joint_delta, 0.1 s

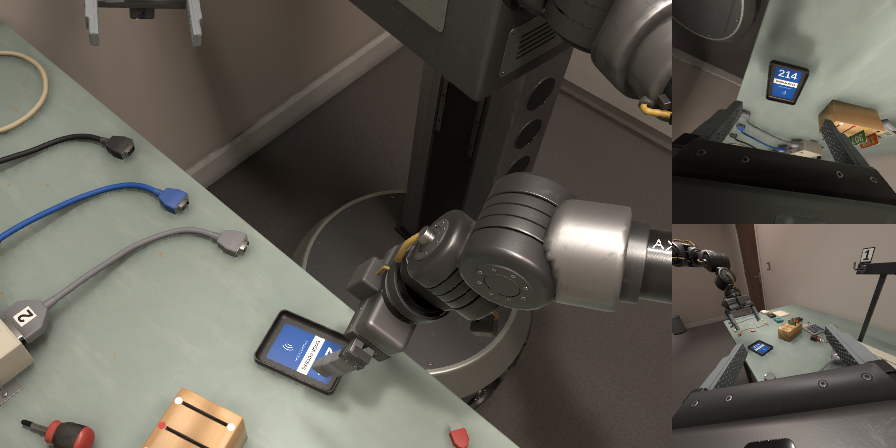R joints 20 60 -31 144 -21 -7 -123, 405 -130 257, 43 90 -7, 89 -41 18, 110. L joints 104 70 -114 136 -49 -4 89, 408 282 130, 23 -44 -87, 89 46 0, 110. Torso joints 671. Camera 660 579 830, -37 -47 -80, -79 61 1

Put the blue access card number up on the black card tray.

done
